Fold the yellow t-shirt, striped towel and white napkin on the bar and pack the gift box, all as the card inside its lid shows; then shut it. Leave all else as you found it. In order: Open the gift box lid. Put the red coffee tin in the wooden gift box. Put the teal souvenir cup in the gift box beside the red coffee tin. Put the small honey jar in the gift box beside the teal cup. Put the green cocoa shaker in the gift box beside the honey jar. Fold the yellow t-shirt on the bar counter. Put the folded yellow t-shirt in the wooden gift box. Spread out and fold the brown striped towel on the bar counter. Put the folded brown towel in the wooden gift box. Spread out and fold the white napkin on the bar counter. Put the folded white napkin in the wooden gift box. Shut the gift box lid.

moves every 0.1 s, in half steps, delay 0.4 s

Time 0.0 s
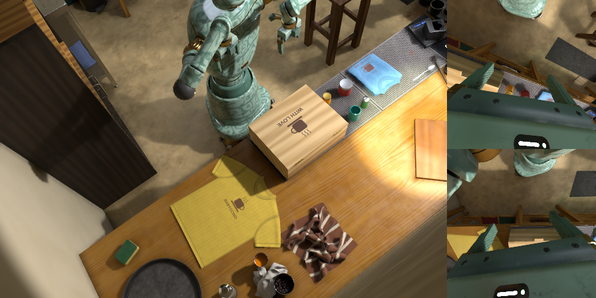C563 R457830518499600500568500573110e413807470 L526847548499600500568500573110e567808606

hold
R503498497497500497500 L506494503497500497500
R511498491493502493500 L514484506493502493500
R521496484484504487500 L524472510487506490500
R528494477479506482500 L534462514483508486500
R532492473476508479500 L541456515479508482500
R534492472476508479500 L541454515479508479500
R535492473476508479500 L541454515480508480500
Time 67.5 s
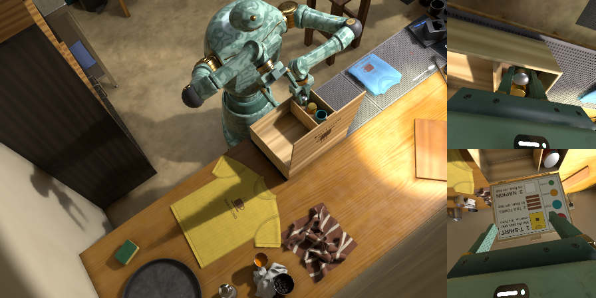C563 R516813452550567445574500567109e426794451 L540885494512598484581500559031e592825543

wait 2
R490504504504502504500 L499482501
R482512507509502508500 L499460501
R469520511516504513500 L501436504
R460526514520506517496 L504420507500500500512
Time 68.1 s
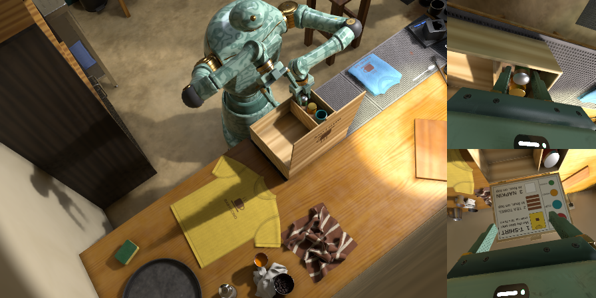C563 R516813452550567445574500567109e426794451 L540885494512598484581500559042e592825544

R458528514521506518500 L511414514
R456530513523504517496 L518416521500500500521
R455530511524504518500 L524418524
R455532511524504518496 L524416524500500500510
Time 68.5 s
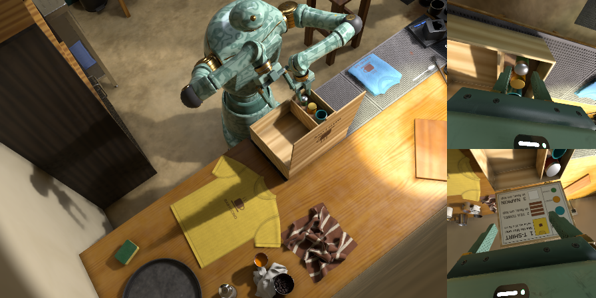C563 R512816454544574450576500565109e425794451 L540875494512598483581500559042e592821545

R456532513524504518500 L524416524
R456530513521504518496 L524418524500500500510
R456530513521504518500 L524418524
R458528514521504518500 L524420524501498499506e494466534
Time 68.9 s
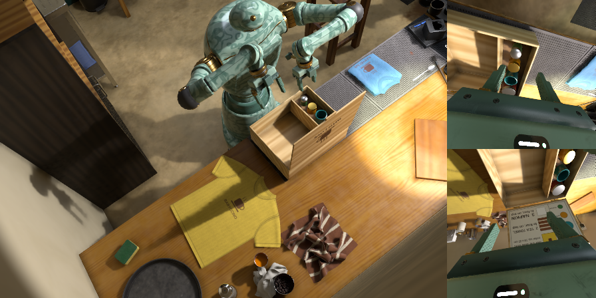C563 R503822456532587462578499563096e421795451 L544858498512598483581500559074e593811552

R465522510520504514500 L520434520e494472528
R475516506514504511500 L513452513
R486508506 L507474507
R494502503501500501497
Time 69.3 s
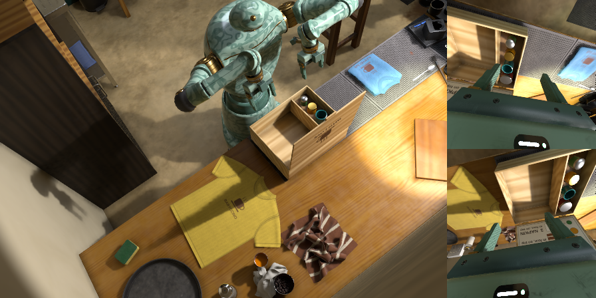C563 R494829458519595475580500560092e418798450 L549840503511598483581501559091e593802562

hold
hold
hold
R501498501
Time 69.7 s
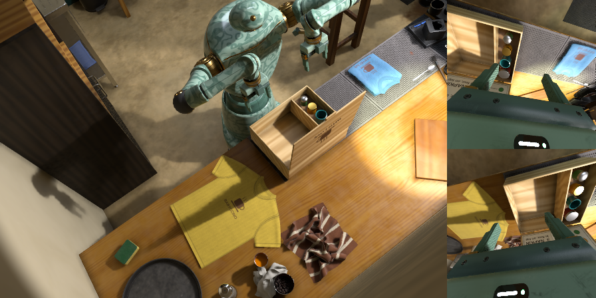C563 R489832460512598483581500559092e416800449 L552832505512598483581500559090e592797566

hold
hold
hold
B500499500
B500494500
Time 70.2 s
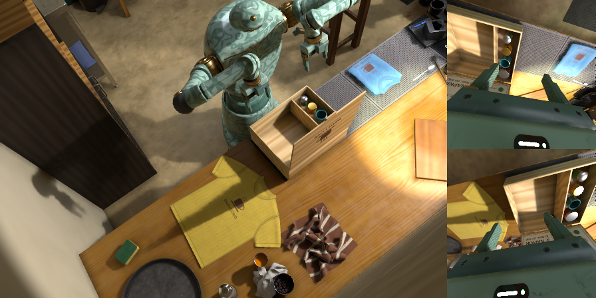C563 R489832460513598483581500559089e416800449 L552832505512598483581500559090e592797566

B501487500
B501480500
B502474500
B502467500
B502461500
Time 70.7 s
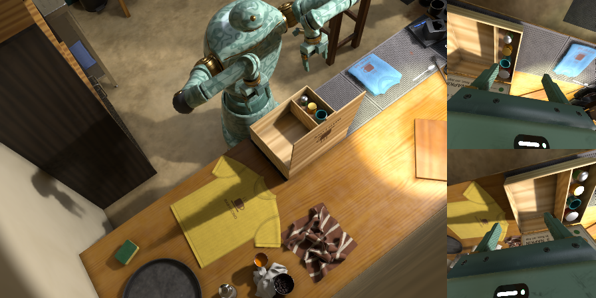C563 R488832459512598483581500559089e415800448 L551832505512598483581500559090e591797566

B502456499
B503450499
B503446500
B503442500
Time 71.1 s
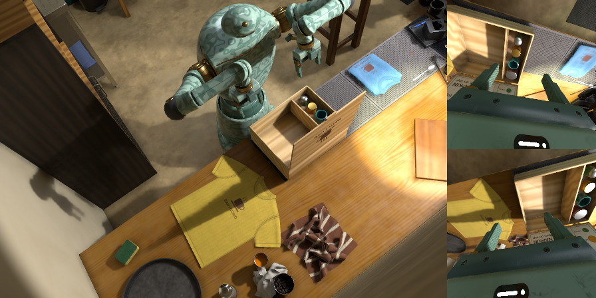C563 R479832451512598483581500559089e407800442 L542832497512598483581500559090e583797559

B503438500
B504436499
B504435499
B504433500
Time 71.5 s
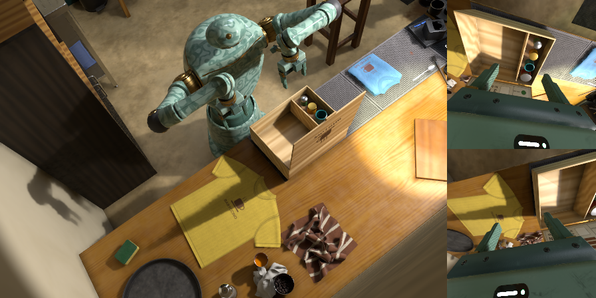C563 R462832438512598483581500559089e391800429 L525832483512598483581500559090e567797546

B504432500
B504432499
B504433499
B504435500
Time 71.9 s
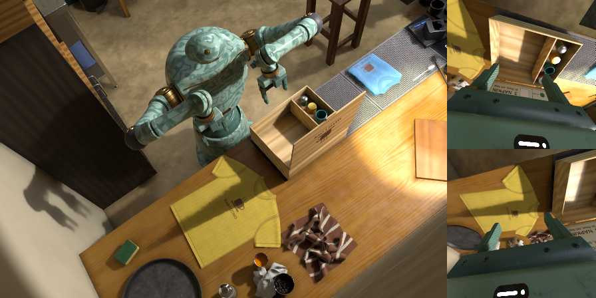C563 R441832421512598483581500559089e370800412 L504832466512598483581500559090e547797529

B503437500
B503440500
B503443499
B503446499
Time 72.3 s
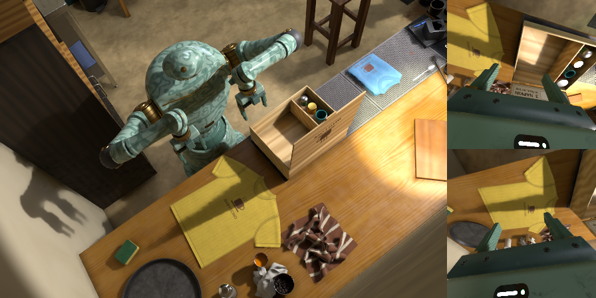C563 R419832403512598483581500559089e348800395 L482832448512598483581500559090e524797511

B503451500
B503457500
B502463500
B501469500
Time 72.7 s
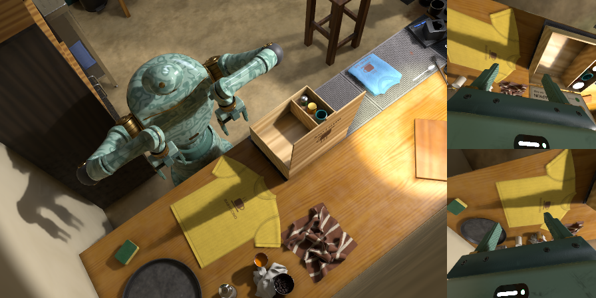C563 R399832387512598483581500558089e328800379 L462832432512598483581500559090e505797495

B501475500
B501481500
B501489499
B501495500
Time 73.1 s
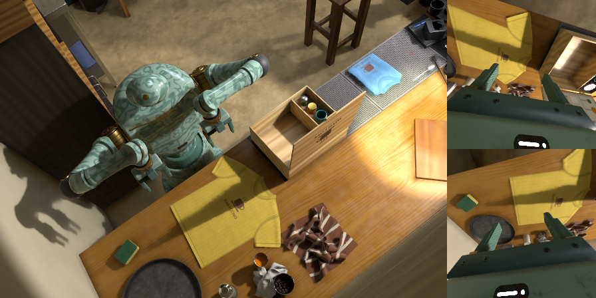C563 R386832376513598483581500558089e313800367 L448832421512598483581500559090e490797483

hold
hold
hold
hold
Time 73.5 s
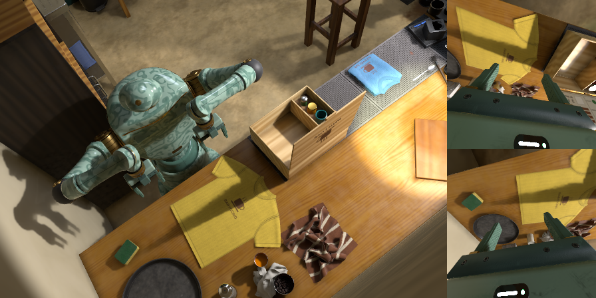C563 R380832371513598483581500558089e307800362 L443832417512598483581500559090e483797478

hold
hold
hold
B503499500
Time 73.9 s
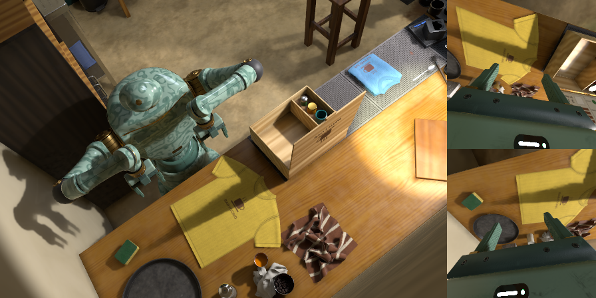C563 R380832372512598483581500558089e307800361 L443832417512598483581500559090e483797478

B508497501
B513495501
B518494502
B521493502
B521492502
B520492501
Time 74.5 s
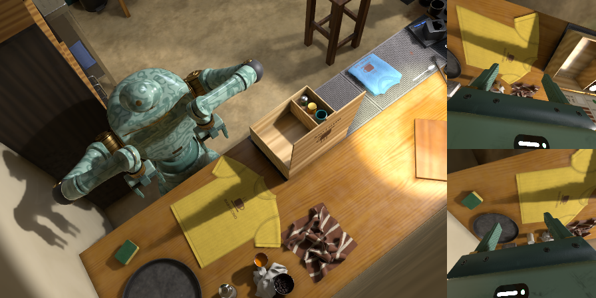C563 R381832370513598483581500559089e307800360 L444832415512598483581500559090e484797476

B517494501
B513496501
B508497501
hold
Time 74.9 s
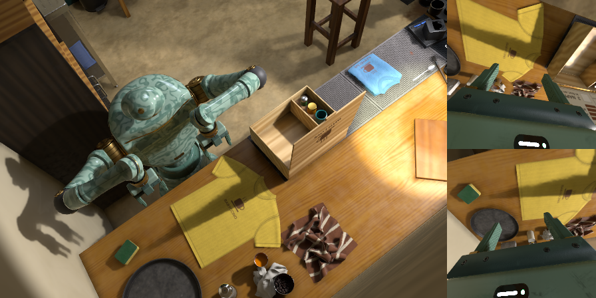C563 R384832361512598483581500559089e310800352 L447832407512598483581500559090e486797469

hold
hold
hold
hold
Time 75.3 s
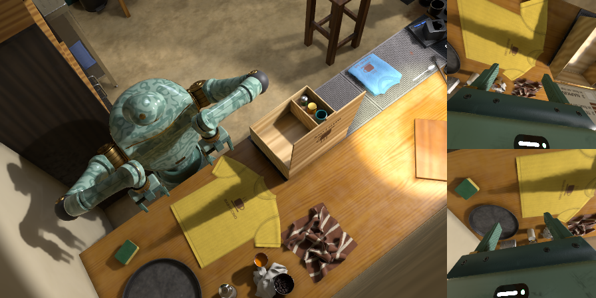C563 R386832356512598483581500559089e312800346 L449832402512598484580500559090e488797463

hold
hold
hold
hold
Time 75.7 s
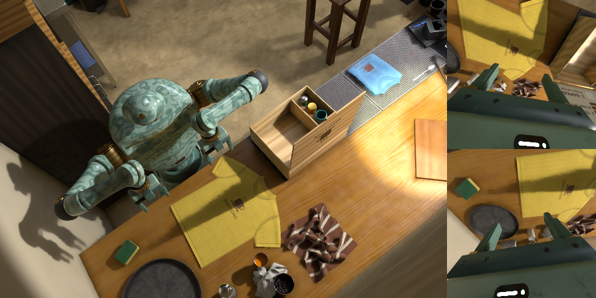C563 R386832356513598483581500559089e312800345 L448832402512598483580500559090e488797463

R501504499501516499500 L504504499500484503497
R504508496506536497496 L510508496497466506495
R507514493508558494500 L518514493497444508500
R510518490510572493500 L524516490497430511500
R510518490511580491500 L525518489496422513500
R511518489511582491495 L524518490494420511495
